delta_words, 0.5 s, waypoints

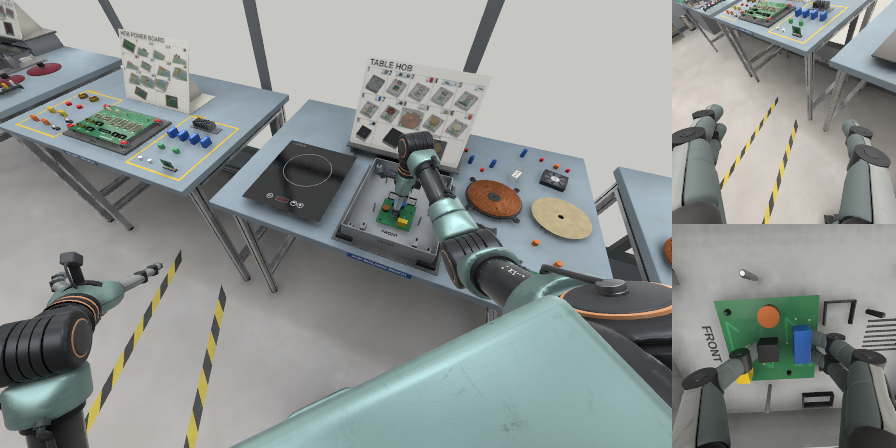R 203 637 566, 1 100 1, 39 -2 92, 51, tips 0 -34 145, 12 34 147, -12 34 147. L -443 470 237, -42 59 69, 91 24 34, 126, tips 0 75 145, 12 -74 147, -12 -74 147. Base. Head -22 52. Camera 1537, 0 79 61, 100 0 0

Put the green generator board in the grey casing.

R down 2 open 10t500494500i500506500m500506500 L right 0 tipaway 0 B500501500
